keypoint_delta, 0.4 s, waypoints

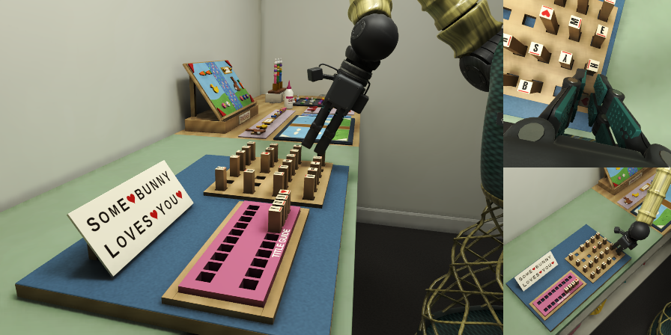R 140 190 799, -40 91 12, 28 0 96, 15. Camera 1036, 0 30 95, 100 -1 0

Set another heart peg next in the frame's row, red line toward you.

R493447480502499495492499483
